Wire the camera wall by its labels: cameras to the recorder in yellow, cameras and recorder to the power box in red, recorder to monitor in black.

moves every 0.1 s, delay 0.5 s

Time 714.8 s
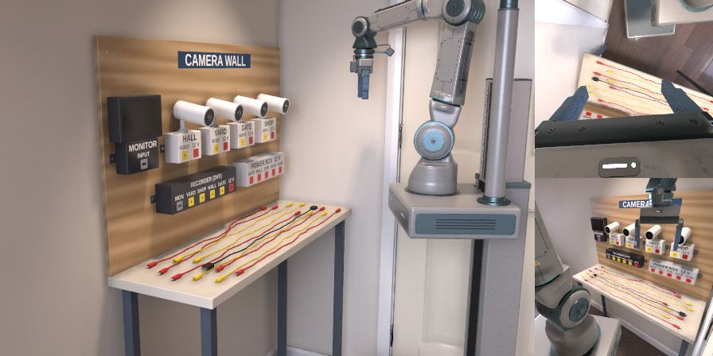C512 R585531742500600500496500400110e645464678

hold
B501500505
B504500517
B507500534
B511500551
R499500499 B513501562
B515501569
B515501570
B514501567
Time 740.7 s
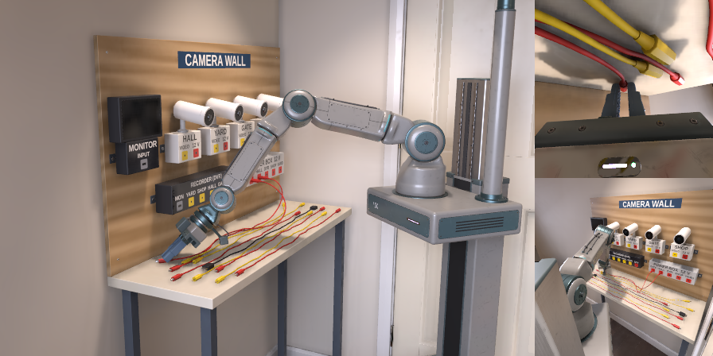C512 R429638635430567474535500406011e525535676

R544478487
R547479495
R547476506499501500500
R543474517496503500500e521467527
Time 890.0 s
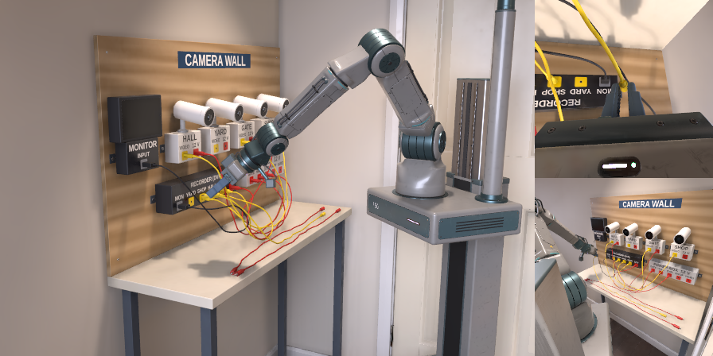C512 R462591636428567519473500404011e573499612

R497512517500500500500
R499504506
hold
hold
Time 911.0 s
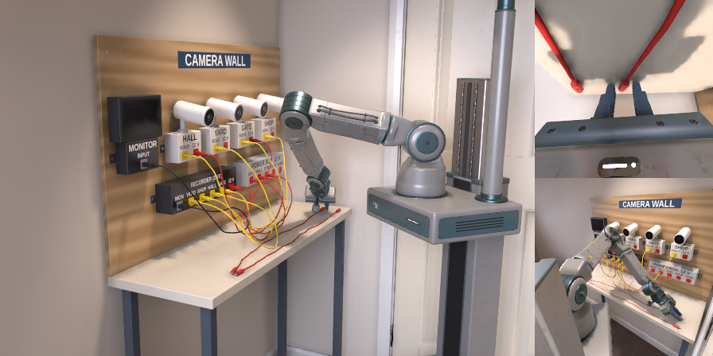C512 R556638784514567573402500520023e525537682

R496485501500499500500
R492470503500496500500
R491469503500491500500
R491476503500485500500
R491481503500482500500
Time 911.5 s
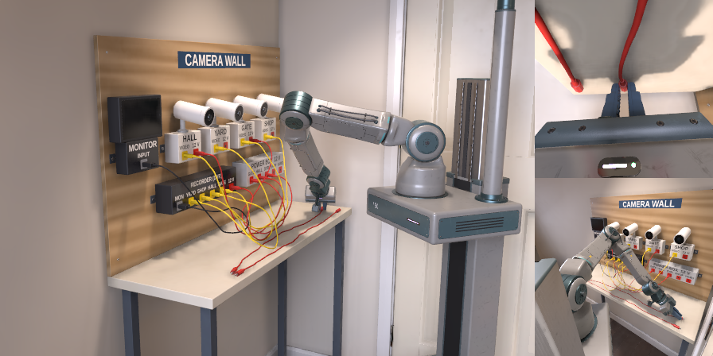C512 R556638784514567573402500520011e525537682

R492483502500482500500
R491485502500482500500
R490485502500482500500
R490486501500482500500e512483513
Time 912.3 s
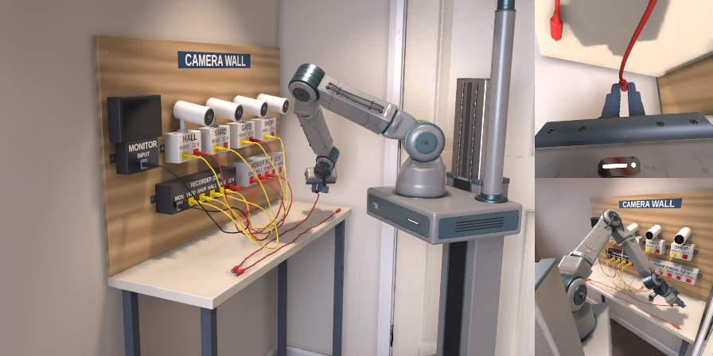C512 R548619787485567573402500480011e535515689

R489488502500482501500e513487516
R487488502500482500500
R486489502500482500500
R486489503500482500500
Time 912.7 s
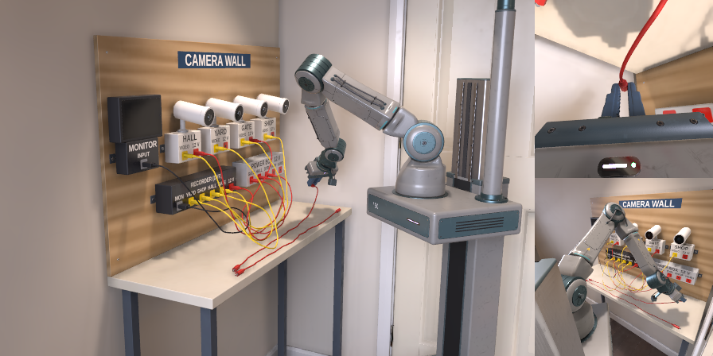C512 R544614787466567566411500454011e540508694

R486490503500482500500
R485490504500482500500
R483491504499483501500
R482493505499487501500e503503510
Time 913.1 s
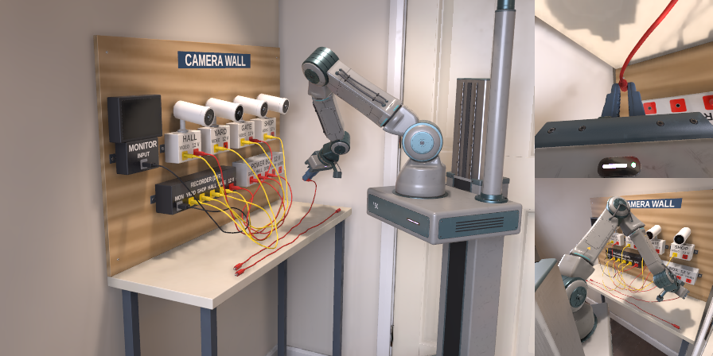C512 R539608788450567555427500432011e546503701

R483494506500491500500
R489496504500495500500
R496498502
hold
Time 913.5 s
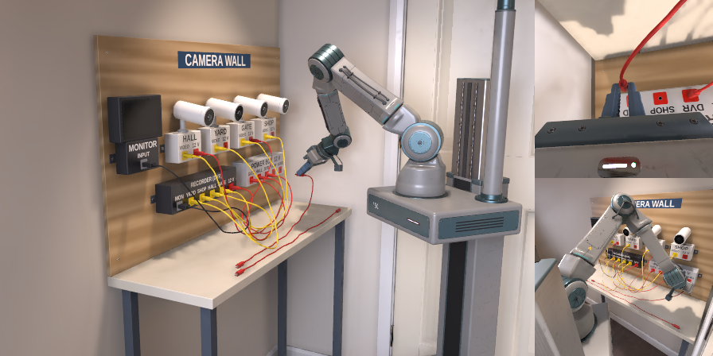C512 R532604790437567539447500415011e550502708

hold
hold
hold
hold
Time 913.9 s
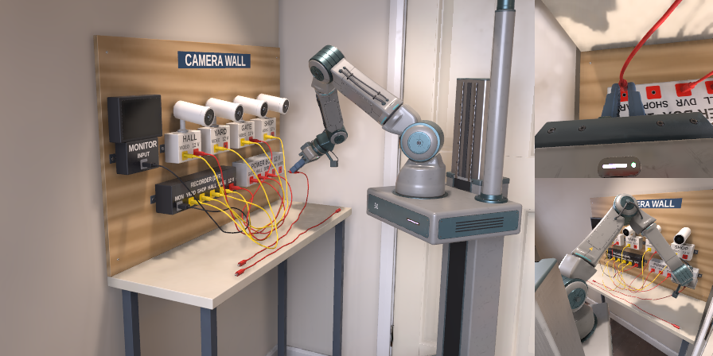C512 R527603791434567534454499411011e550503709

R494499504
R489497508
R488498508
R489499506501501500500
R491500505
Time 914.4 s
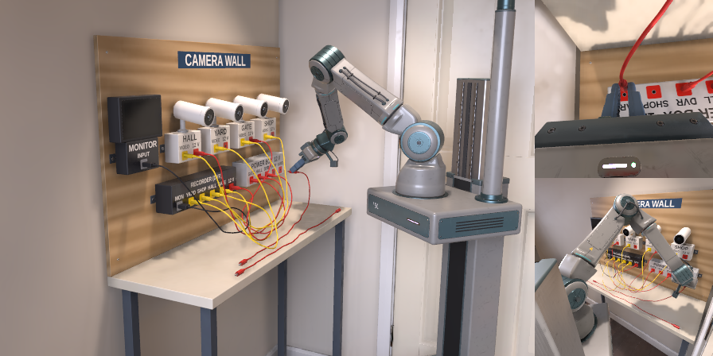C512 R527603791434567534454499411011e550503709

R492500504
R492500504
R491500504
R490500505
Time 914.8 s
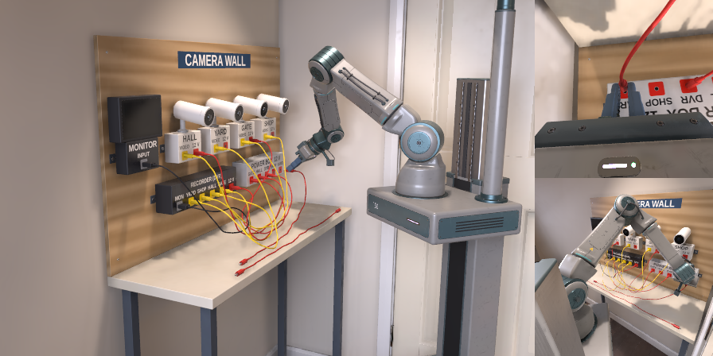C512 R523602794434567534454500411011e550504709

R488499506500500500500
R489499506
hold
hold
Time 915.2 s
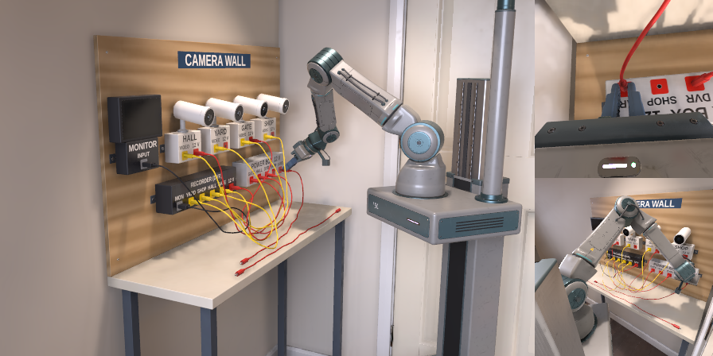C512 R520602796434567535454500411011e549505710

R494499504
R498499502
R501499500
R502499499
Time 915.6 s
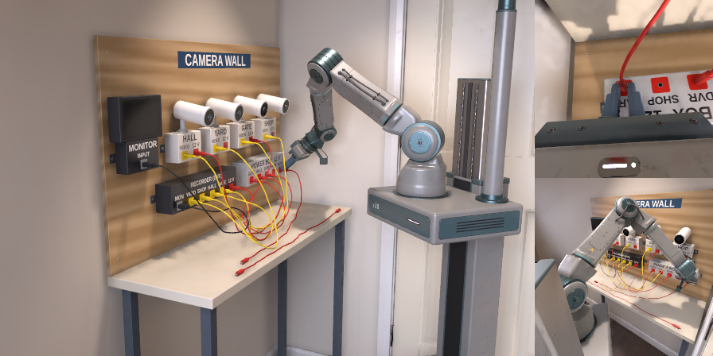C512 R518602797435568534454500411011e549505710

R502499499
hold
hold
R502499499500500500512
hold
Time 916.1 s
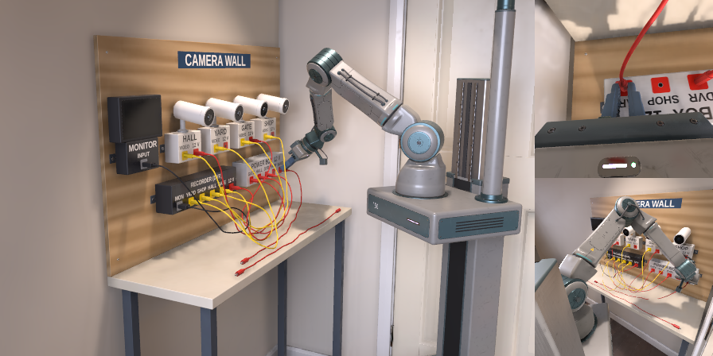C512 R518602797435567534454500411011e549505710

hold
hold
hold
hold
hold
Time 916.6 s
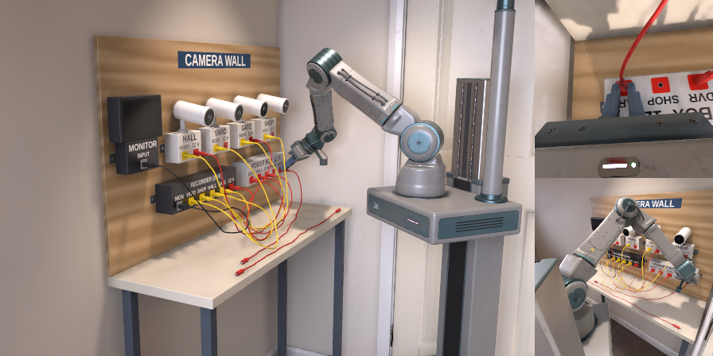C512 R518602797434567535453500412023e549505710

hold
R500501500
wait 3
R517494491e504492496
R533489483500501500500e509483491
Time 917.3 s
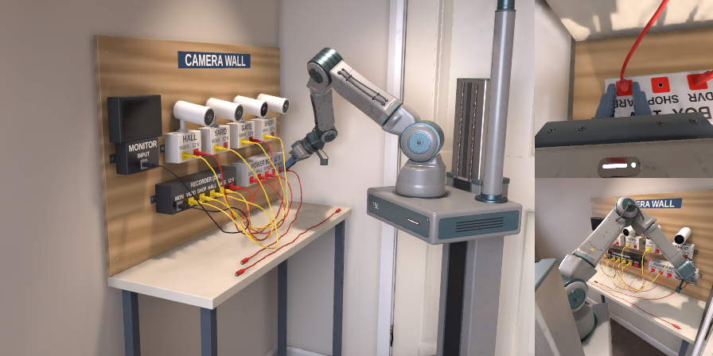C512 R519602797434567535453500412023e549505710

R539490481500508500500
R536495484500516500500
R534498486500519500500
R533499487500520500500
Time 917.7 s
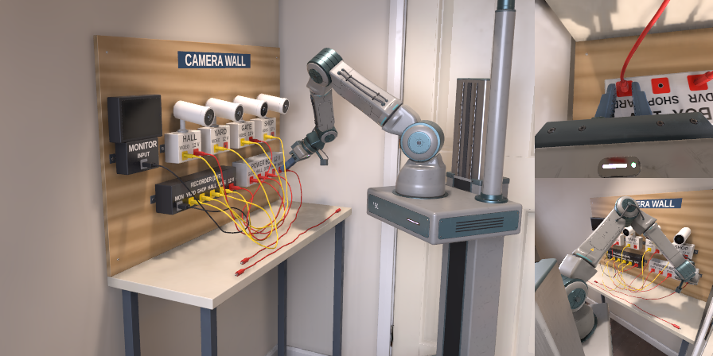C512 R521601795434567535454500411023e550504709

R531501489500520500500e497494479
R529503489500520500500e494497479
R528504489500520499500e493499480
R528504490500519499500e492501481
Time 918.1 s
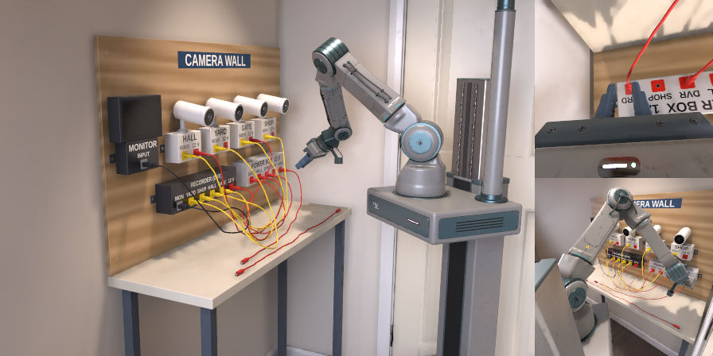C512 R537598788442567547438500422023e553496702

R528506490500519500500e490505482
R527508490500520500500e488508482
R526510490500520499500e486511482
R524512490500520499500e484514483
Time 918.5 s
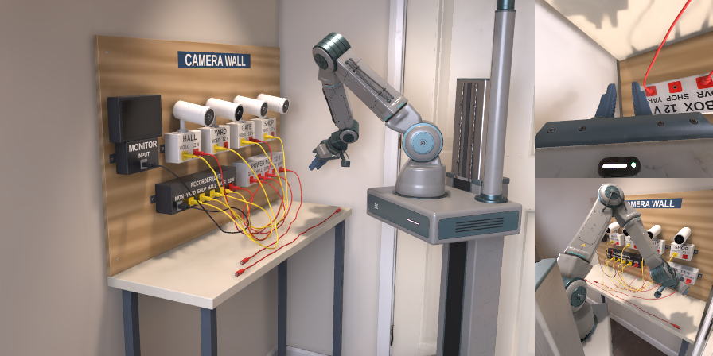C512 R550599783458567562417500444023e551494693

R522516490500520499500e481520485
R521520491500519500500e478525487
R516525493500519500500
R511529496501520500500
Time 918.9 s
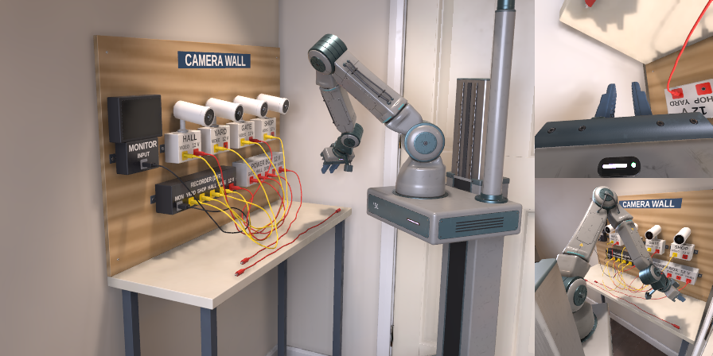C512 R562602778478567571405500470023e547497686

R504532500501520500500
R499534502500519500500
R495534503500514500500
R494531503500509500500
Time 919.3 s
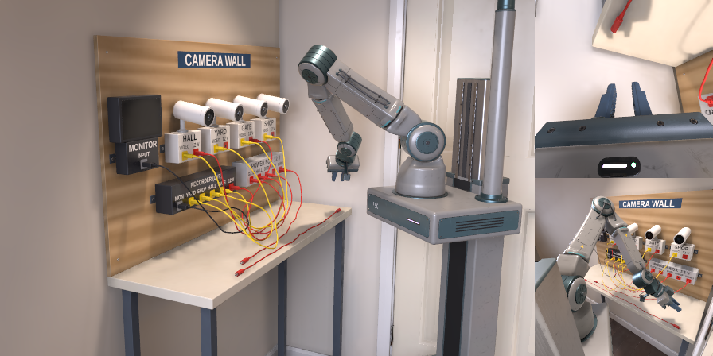C512 R571611775499567574400500499023e538507680

R496520502500505500500
hold
hold
hold
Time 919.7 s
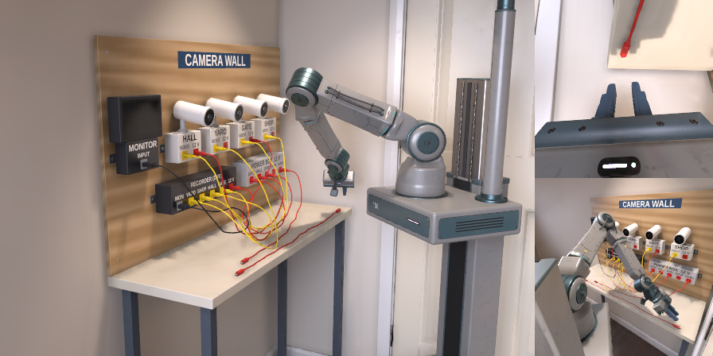C512 R571624775518567572403500524023e531520678

hold
hold
R501509502
R501517505
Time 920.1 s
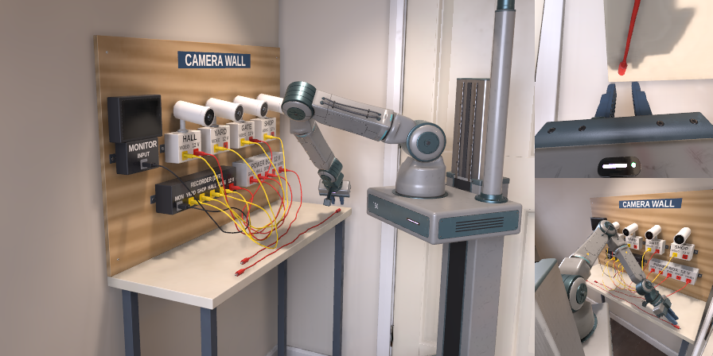C512 R570631775522567571405500530023e527530678

R501518505
R501514502499501500500
R500509499
R500503500500500500500
R500500500
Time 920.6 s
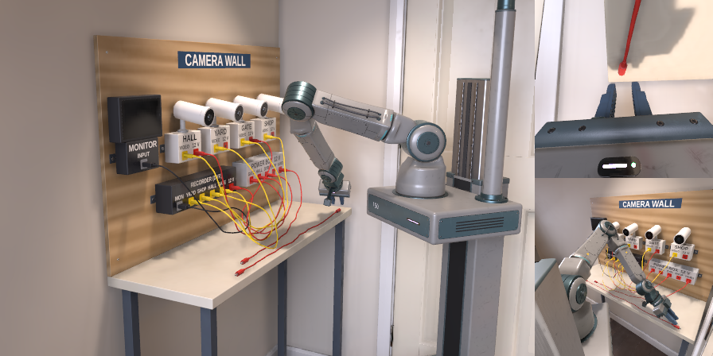C512 R570633776522567571404500530023e526533679

hold
R500500500500500500477
hold
hold
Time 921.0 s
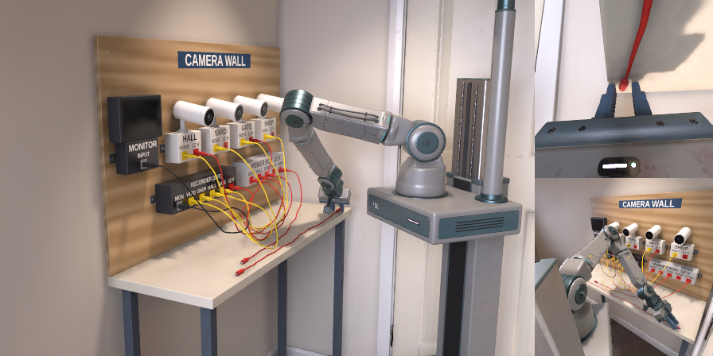C512 R570638777523567571405500530023e526537681

hold
hold
hold
R499482500500498500500
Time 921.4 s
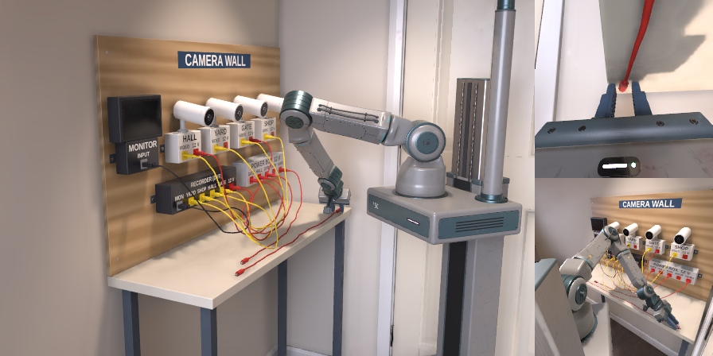C512 R570638777522567571405500530011e525537681

R497465500500496500500
R494461500500490500500e513460496
R490466501500484500500e513465498
R485471502500481500500
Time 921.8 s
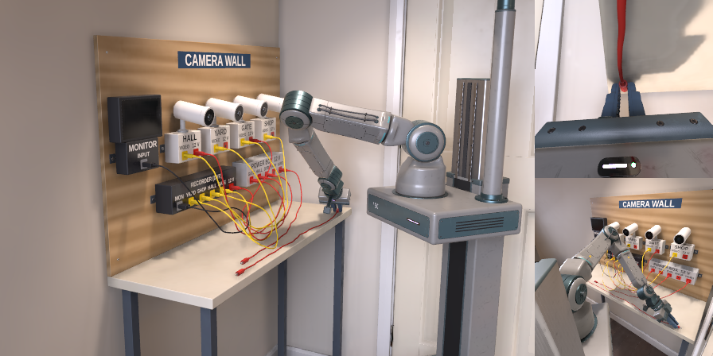C512 R570638777523567571405500530011e525537681

R483474502500481500500
R483476501500481500500
R482477500500481501500
R481479499500480501500
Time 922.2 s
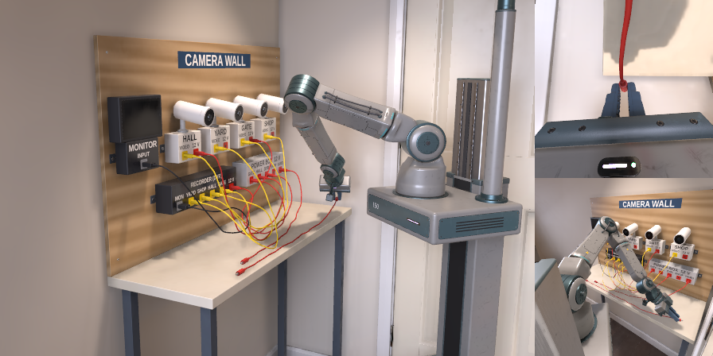C512 R567623777512567573401500516011e530521679

R480481499500480500500
R479483498500481500500
R479483497500481500500
R478484496500481500500e516482506
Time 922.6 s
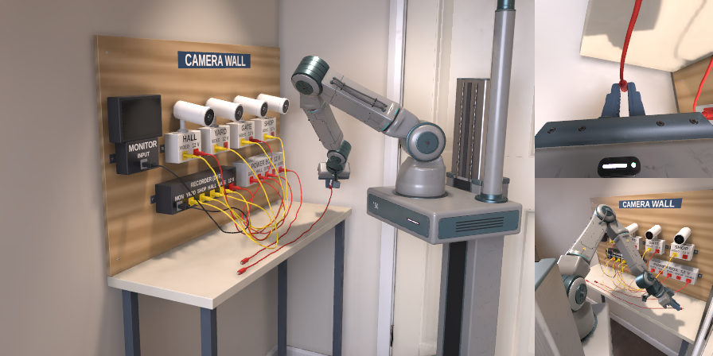C512 R560613778491567574401500487011e537508681

R477485496500481500500e515485506
R475487496500481500500e514487508
R474489497499480501500e513489510
R472494499499480501500e508495513
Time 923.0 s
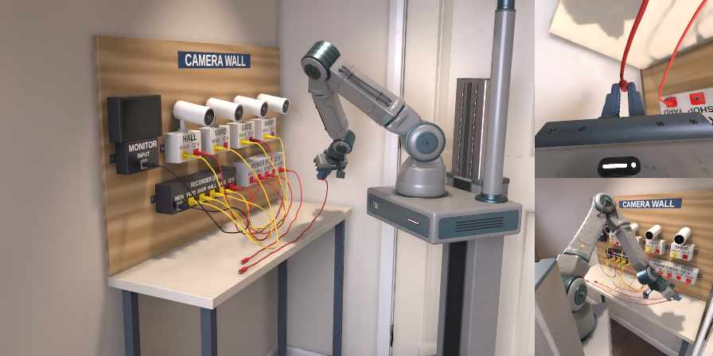C512 R552606777472567569407500463011e543501684

R471498501500481500500
R470503503500481500500
R470507505500481500500
R471510507500485500500
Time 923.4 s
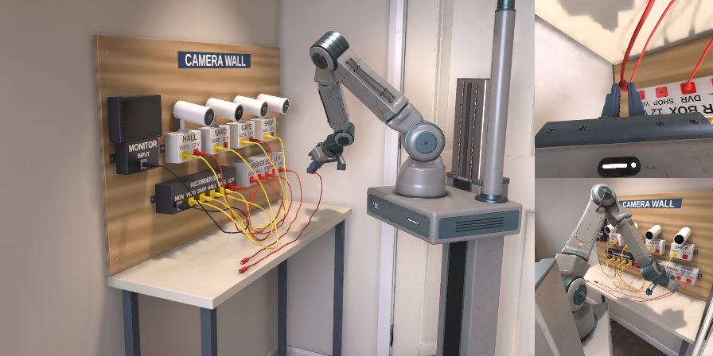C512 R541599775452567556424500435011e551493688

R475510507500489500500
R485506504
hold
hold
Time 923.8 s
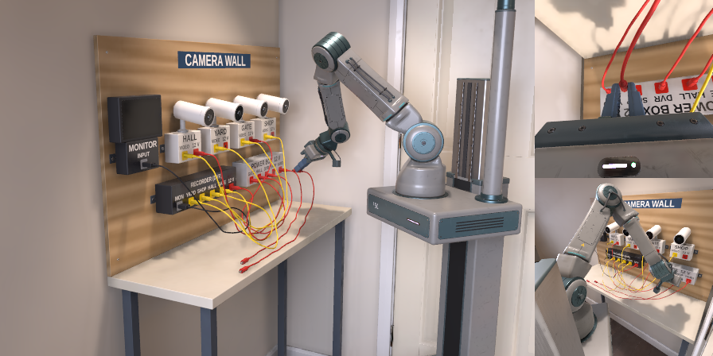C512 R528600777438567540446500416011e551495695

hold
R499500501
R494498504
R489497507
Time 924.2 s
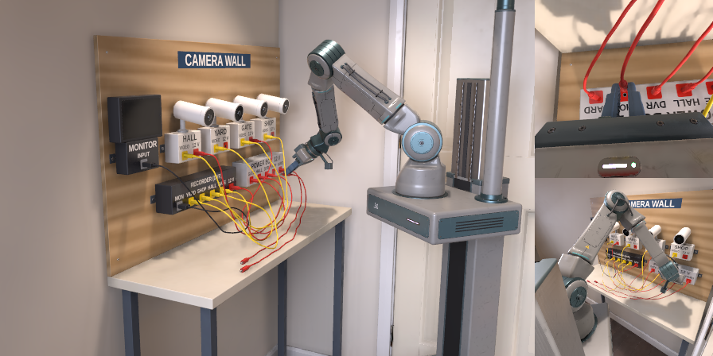C512 R521603779434567534454500411011e548499699

R488498507
R489500505
R491500504e496505500
R492499504e496504500
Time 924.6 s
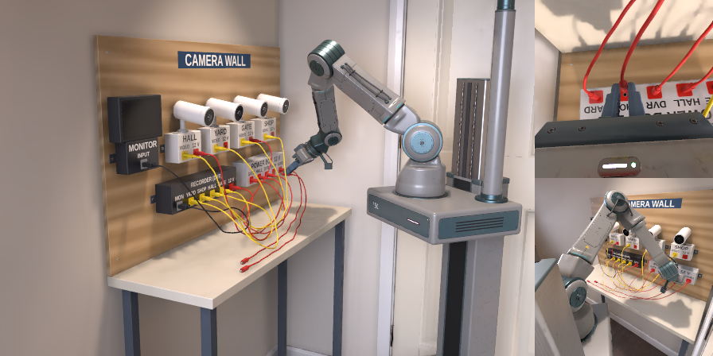C512 R520602779434567534454500411011e548499699

R492499504e498503501
R492500504e498503501
R490499505e498504501
R487499506
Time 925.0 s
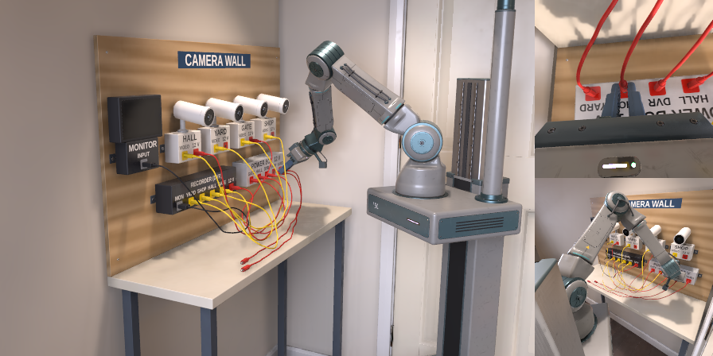C512 R515602782434567534454500411011e547501699

R489499506500500501500
hold
R492499504
hold
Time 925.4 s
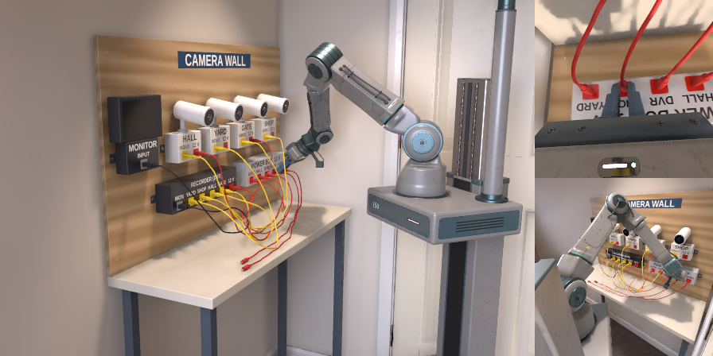C512 R513602783435568534454500411011e547501699

R493499504
R497499502
R501499500
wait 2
R501499499500500501520
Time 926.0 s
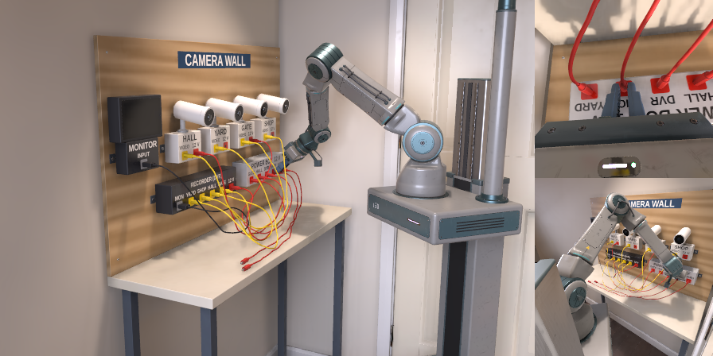C512 R512602783435569533454500411011e547502700

hold
hold
hold
hold
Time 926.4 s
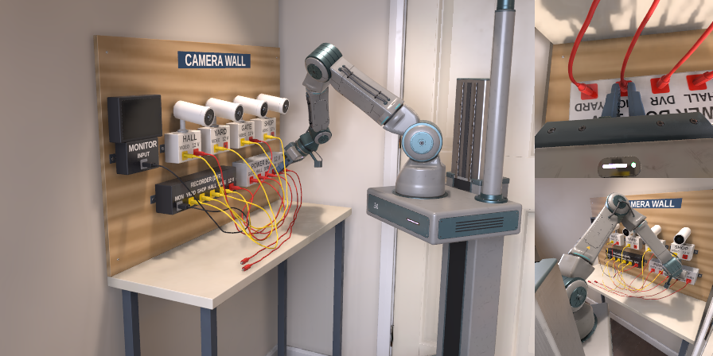C512 R512602783435568534454500411011e547502699

hold
R516494492
R532489483
R541486476501497502500e515480494
R543489472502494503500e515483498
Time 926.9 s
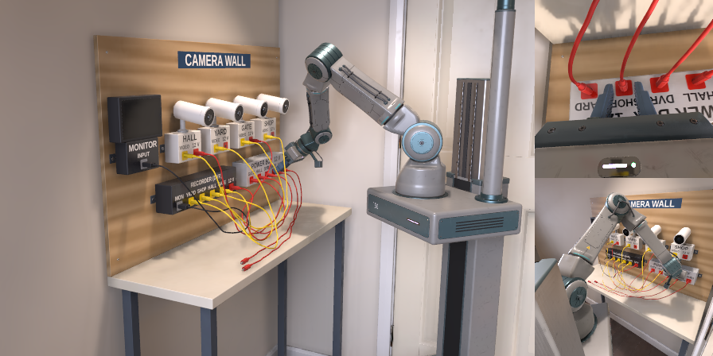C512 R512602783434567534454499411031e547501700

R544492470502492503500e517484503
R544491468501492504500e519485506
R538487464501491504500e521483503
R529483459500490504500e524479497
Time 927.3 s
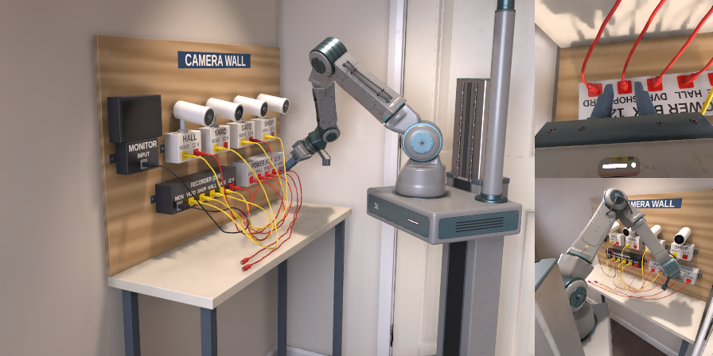C512 R523598777433566533455500411031e551495698

R513476455498488503500e530474486
R498471454497485503500e534469475
R486470452496484502500e537470469
R480473452495483500500e538473468
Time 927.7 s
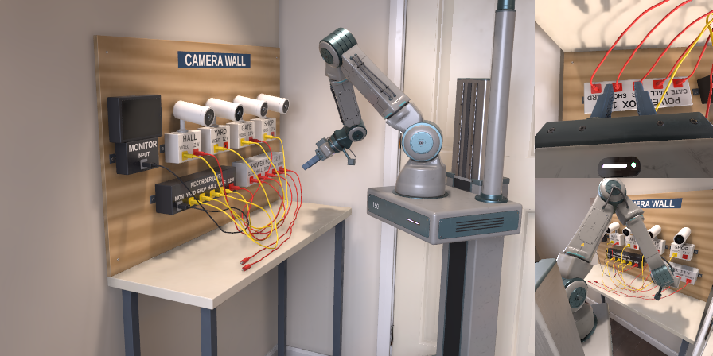C512 R541594763426562527466500406031e560488699

R478477451496483499500e536478472
R478483450496483499500e533483478
R477490448496483499500e525489483
R477495447497483498500e517493486
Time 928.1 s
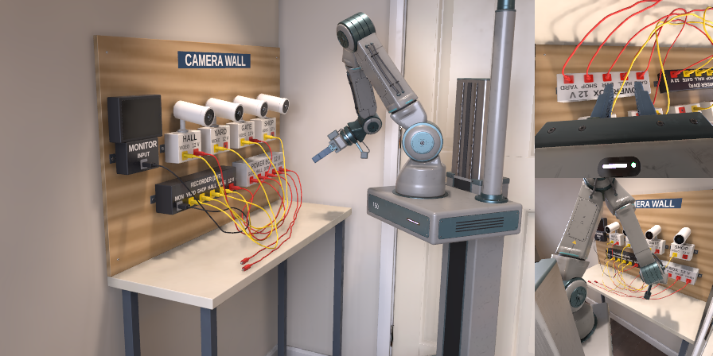C512 R542583744420559509485495401031e574476689

R477497447497484498500
R478499447498486499500
R478500448499488499500
R478500449500489500500
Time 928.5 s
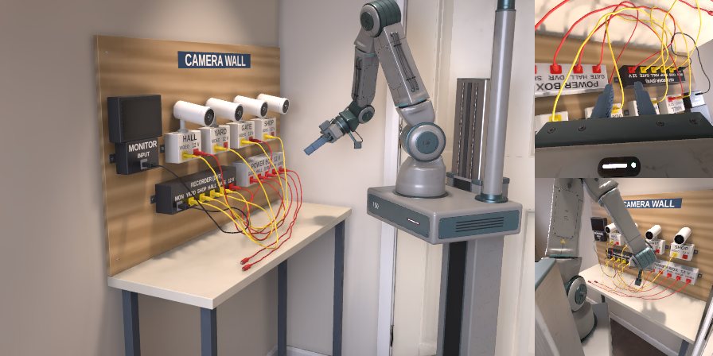C512 R533575722422560486510490401031e588468679

R477499450501491501500
R477500450502493502500
R477499450502495503500
R476499451503497504500
